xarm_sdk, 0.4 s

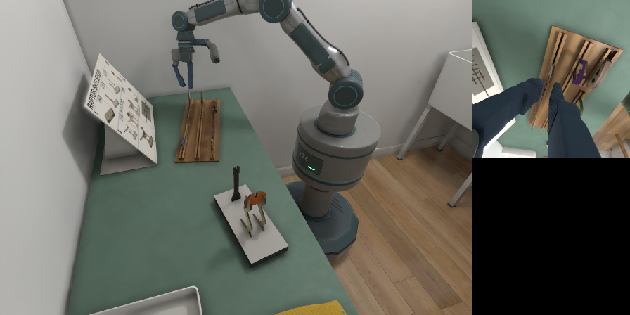R 482 -463 118, 18 29 -94, -85 53 0, 15. Camera 923 532 649, -43 -61 -66, -82 57 0
arm.set_servo_cartesian([482.4, -463.0, 118.1, -179.8, 19.9, -122.3])
arm.set_gripper_position(142)

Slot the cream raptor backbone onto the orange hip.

arm.set_servo_cartesian([482.3, -460.9, 114.6, -179.8, 19.9, -122.2])
